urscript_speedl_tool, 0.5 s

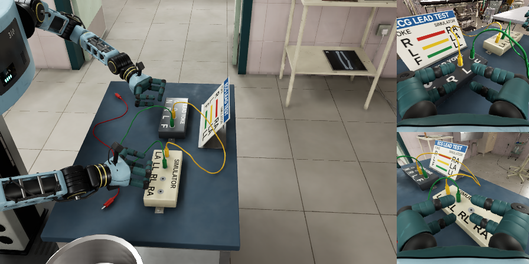R -138 714 709, 75 31 59, 63 -3 -78, 22, tips 19 -19 109, 19 19 109, -19 19 109, -19 -19 109. L -139 727 1031, 69 32 -65, -69 3 -72, 22, tips 19 19 109, 19 -19 109, -19 -19 109, -19 19 109. Base. Camera 806, 0 64 76, 100 0 0

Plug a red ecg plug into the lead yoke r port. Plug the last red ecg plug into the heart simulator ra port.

speedl(in_tool([-0.027, 0.002, -0.063, 0.18, -0.63, -0.08]), a=5) # right
rq_move(205) # right
set_thumb([0.000, 0.000, 0.000]) # right
set_index([0.000, 0.000, 0.000]) # right
set_middle([0.000, 0.000, 0.000]) # right
set_ring([0.000, 0.000, 0.000]) # right
speedl(in_tool([-0.051, 0.016, -0.090, -0.11, -0.65, 0.04]), a=5) # left
rq_move(205) # left
set_thumb([0.000, 0.000, 0.000]) # left
set_index([0.000, 0.000, 0.000]) # left
set_middle([0.000, 0.000, 0.000]) # left
set_ring([0.000, 0.000, 0.000]) # left
set_base([0.000, 0.000, 0.000])
